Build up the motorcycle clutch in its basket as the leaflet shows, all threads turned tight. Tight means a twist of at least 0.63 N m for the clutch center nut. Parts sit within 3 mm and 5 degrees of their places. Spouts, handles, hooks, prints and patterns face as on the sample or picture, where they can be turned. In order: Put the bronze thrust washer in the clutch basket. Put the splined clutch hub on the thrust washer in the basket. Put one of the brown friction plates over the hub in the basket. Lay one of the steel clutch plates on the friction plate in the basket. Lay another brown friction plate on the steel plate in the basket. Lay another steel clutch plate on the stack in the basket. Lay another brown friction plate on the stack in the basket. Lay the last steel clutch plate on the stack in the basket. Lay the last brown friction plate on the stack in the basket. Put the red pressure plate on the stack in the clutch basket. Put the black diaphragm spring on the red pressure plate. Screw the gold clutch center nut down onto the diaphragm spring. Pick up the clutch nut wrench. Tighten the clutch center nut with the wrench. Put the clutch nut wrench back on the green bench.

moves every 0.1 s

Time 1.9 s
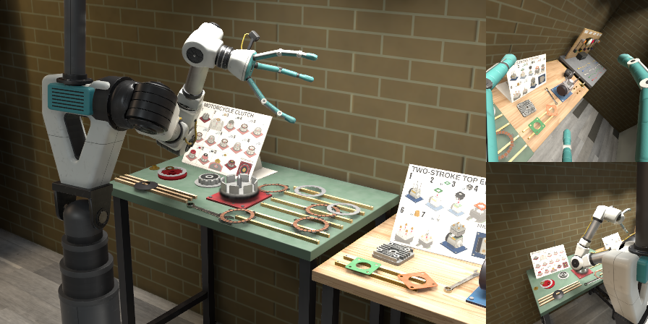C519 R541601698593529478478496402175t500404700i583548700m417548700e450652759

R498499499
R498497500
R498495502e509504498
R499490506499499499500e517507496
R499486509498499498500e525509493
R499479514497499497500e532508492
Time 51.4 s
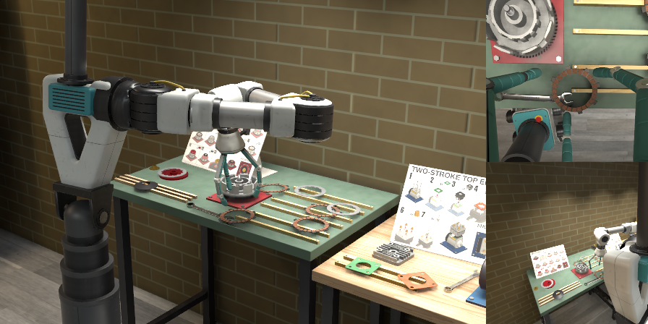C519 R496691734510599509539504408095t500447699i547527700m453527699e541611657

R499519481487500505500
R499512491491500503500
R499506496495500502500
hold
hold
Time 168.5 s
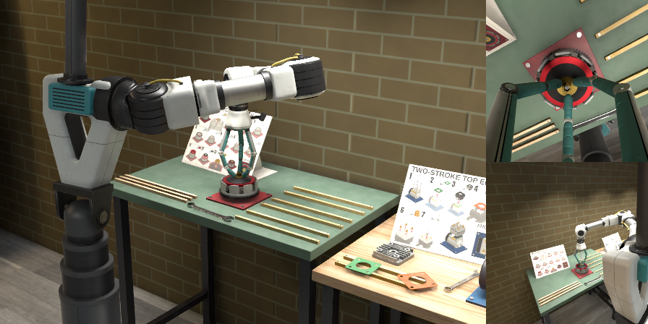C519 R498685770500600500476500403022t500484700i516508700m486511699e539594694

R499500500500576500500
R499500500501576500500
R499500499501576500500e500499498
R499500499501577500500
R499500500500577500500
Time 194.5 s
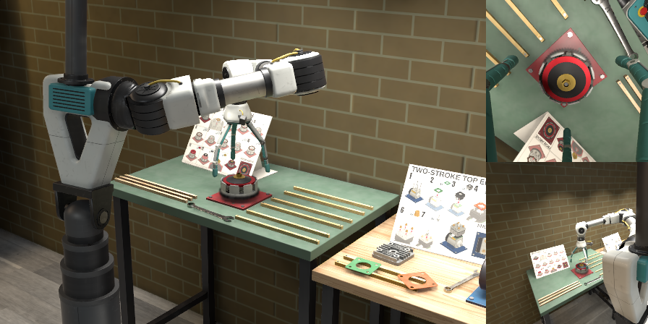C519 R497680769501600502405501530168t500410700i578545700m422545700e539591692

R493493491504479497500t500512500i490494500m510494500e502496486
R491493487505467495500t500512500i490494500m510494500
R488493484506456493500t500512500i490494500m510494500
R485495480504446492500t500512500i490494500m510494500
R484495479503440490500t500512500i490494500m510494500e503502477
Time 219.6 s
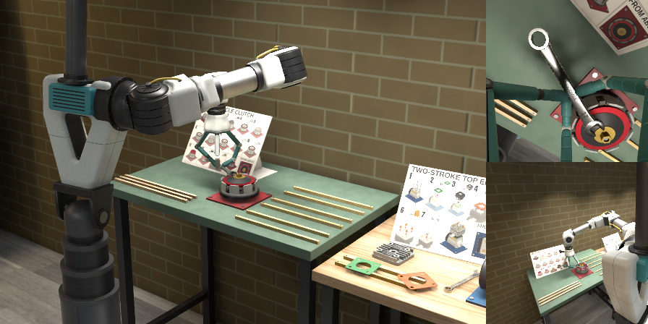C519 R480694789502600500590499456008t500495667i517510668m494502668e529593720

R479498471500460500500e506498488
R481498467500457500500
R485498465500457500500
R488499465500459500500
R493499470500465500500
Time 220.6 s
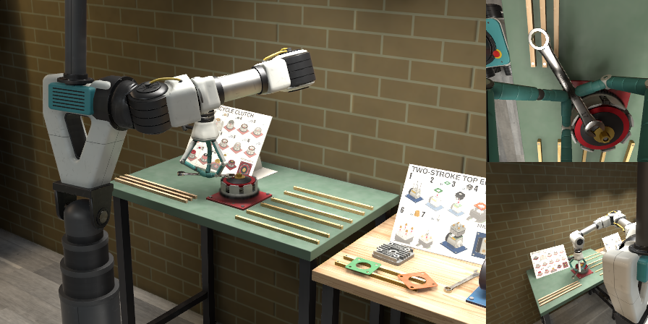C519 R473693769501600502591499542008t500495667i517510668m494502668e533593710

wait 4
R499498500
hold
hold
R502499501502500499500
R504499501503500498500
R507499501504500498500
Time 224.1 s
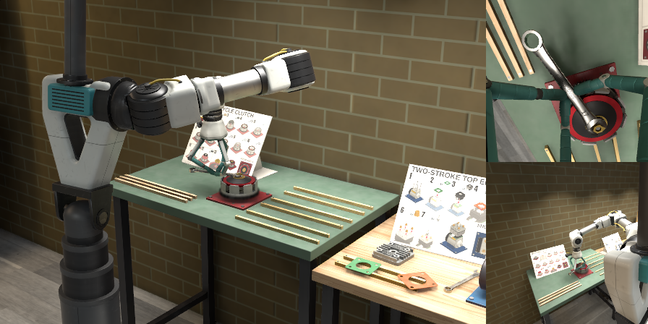C519 R480694775503600504599496509008t500493667i517507668m494501668e533593711

R506497519
hold
R505497519501503500500
Re499499502
hold
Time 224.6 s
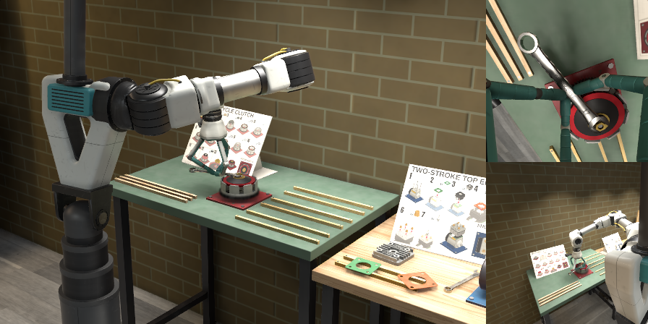C519 R480694775504600504600496502009t500492667i517507668m494500668e533593711

hold
R505497519
R505497518500501500500
R504497516500500500500
R503497514499498500500
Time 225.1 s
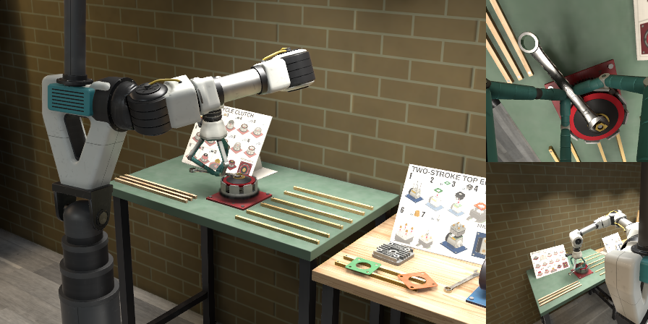C519 R480694775504600505600495504009t500492667i517507668m494501668e533593711

R502497512499496500500
R501497510499494500500
R500497507500494501500
R500497505500494501500
R499497503499494501500
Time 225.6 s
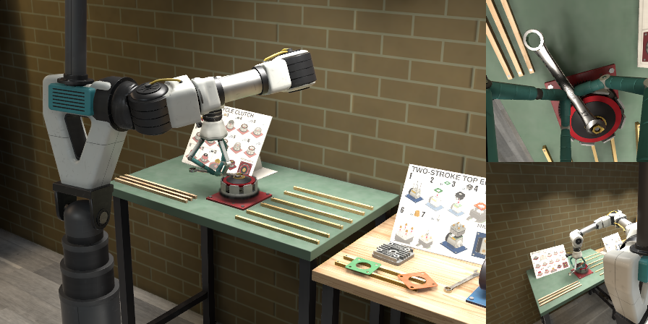C519 R480694775503600505599496513008t500493667i516508668m494501668e534593710

R498498501499493500500
R498498500499494500500
R498498499499495500500
R498498499
hold
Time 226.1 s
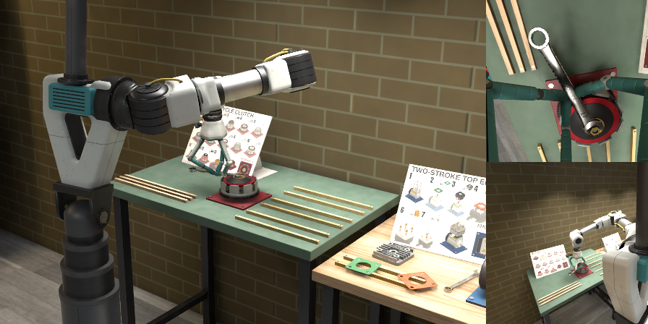C519 R479694774503600504598496520008t500494667i516510668m494502668e534593709

hold
R496498500
R494498500
R491498500e498497504
R489498501
R487498501
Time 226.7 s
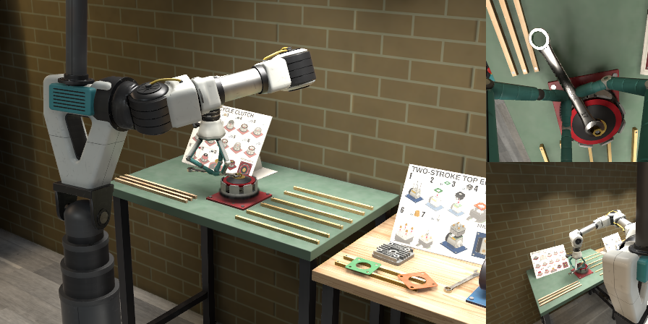C519 R478694774503600504598496520008t500495666i516511668m494503668e533592710

R486499501
R485499501
R488499500
R492499500
hold
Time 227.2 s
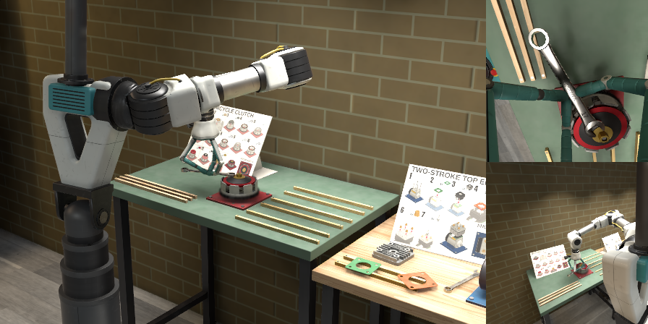C519 R473694775503600504598496520008t500495666i516511668m494502668e532592714

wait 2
R498495499
R498491499501500500500
R499485496503500499500
R499481492506502498500
R499481480509505498500
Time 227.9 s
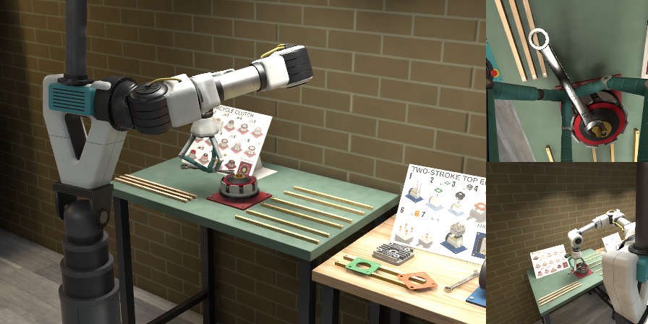C519 R473690774503600507598495520008t500495666i516511668m494502668e532590712

R500484469510509498500
R501491453507514500500e515498454
R502498443503518502500e515503447
R502510437499520505500e515511447
R503521437496520506500
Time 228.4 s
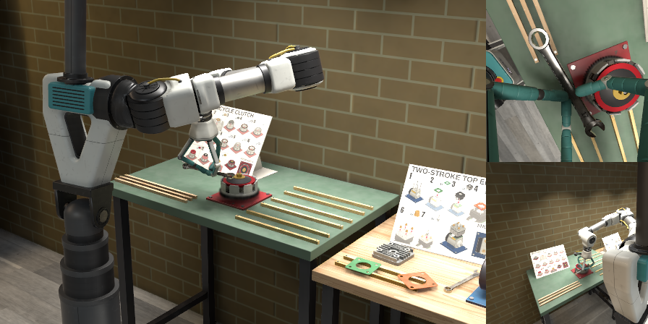C519 R474687756505599515600495500008t500495666i516511668m494502668e538589694

R502534446491517506500
R503539460487514506500
R501536475486509506500
R500530486488505505500
R500517494492502503500
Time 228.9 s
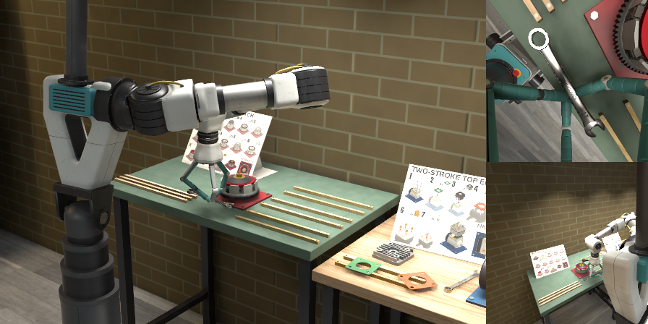C519 R475702739497600499598502481008t500495666i516511668m494502668e541599686

R499508498
hold
hold
hold
R499502499
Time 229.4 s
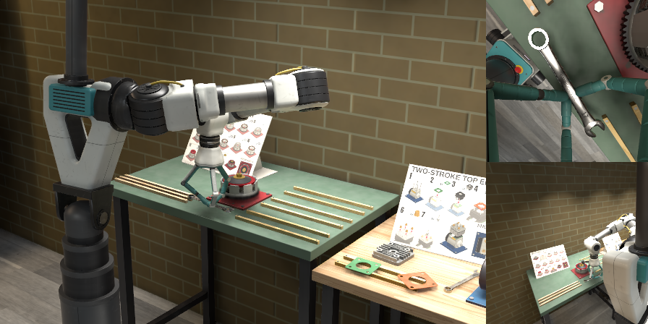C519 R475705738496600496598503480008t500495666i516511668m494502668e541600687

R499506499
R499510499e500503500
R499512500e501503500
R499512500501499499500
R499511499
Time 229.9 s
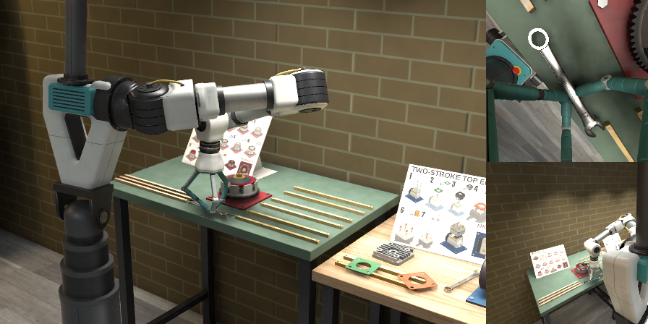C519 R475709738496600496598503480008t500495666i516511668m494502668e541601689

R499508499
R499505500
hold
hold
R499500500t500498499i496497498m501501498
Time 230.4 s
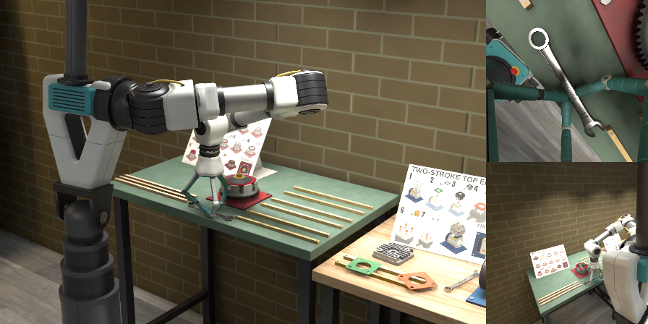C519 R476711738497600496598502481008t500495667i516511667m494502668e540603690

Rt500490500i500498499m494505499
Rt500485501i502500500m489508500
Rt500486502m489508501
Rt500494501m493505501
Rm498502500
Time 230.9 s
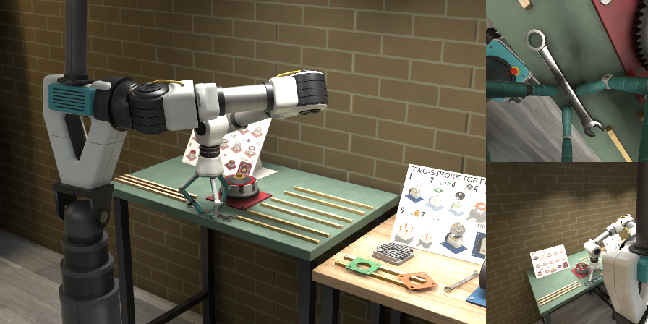C519 R476712738497600496598502481029t500479668i518510667m482511668e541603690

hold
Rm500499500
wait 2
R499495500
R499490500
R498481499
R498473499501500499500
R498463499502500499500
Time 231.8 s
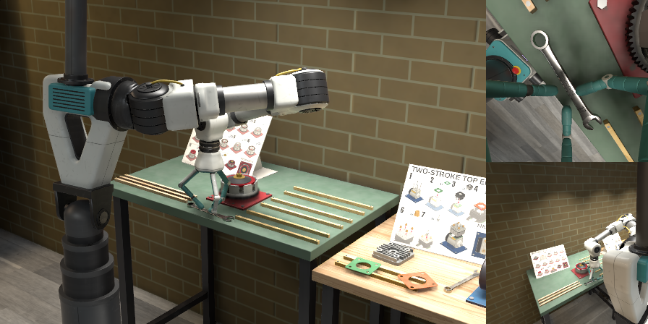C519 R476708738497600497598502481029t500479668i518510667m482510668e541601688

R499456500503500498500e499481483
R501452503504500497500e499478482
R503451508505500496500t500497500i503501501m498502500
R507452515507501496500t500492500i507504501m493504500
R510454521508500495500t500487511i512507511m489507511
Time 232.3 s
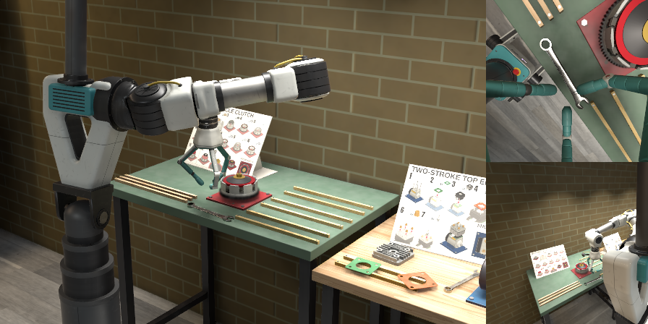C519 R477688740501600504598499481035t500476668i521512668m479512668e540592682

R513455525509500495500t500484526i514509526m486508526
R514456527510500495500t500484529i514508529m486508529e497483486
R514458526510500495500t500487518i512507518m487507518e496485488
R512461524509500495500t500490507i508504507m492505507
R509470519507500496500t500494501
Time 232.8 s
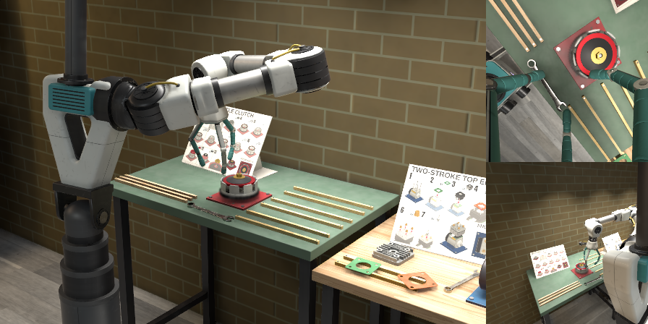C519 R484670752508598517598495480085t500451700i542524699m457524699e539585678

R506479514505500497500i502501500m498501500
R503488507
hold
hold
hold
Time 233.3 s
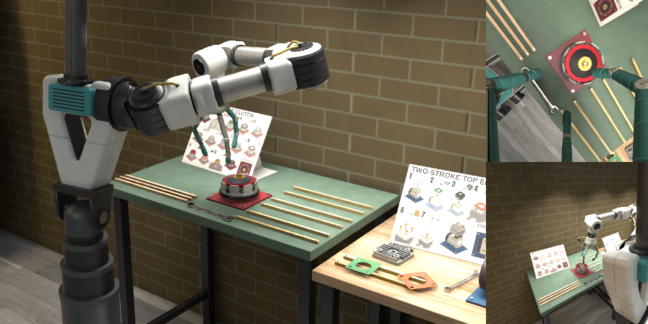C519 R486664756511597521598494480090t500448700i544525699m455526699e539583677

hold
hold
hold
hold
hold
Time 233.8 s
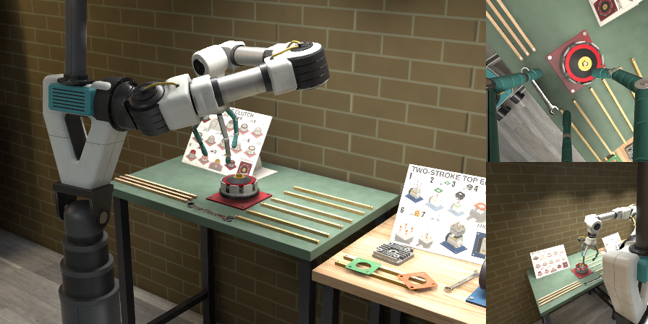C519 R486664756511597522598494480090t500448700i544525699m455526699e539583677

hold
hold
hold
hold
hold
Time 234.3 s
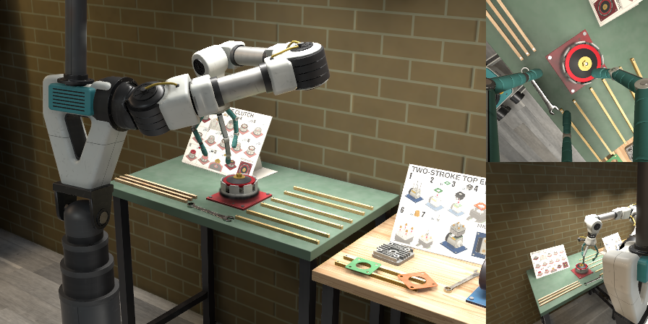C519 R486664756511597522598494480090t500448700i544525699m455526699e539583677

done
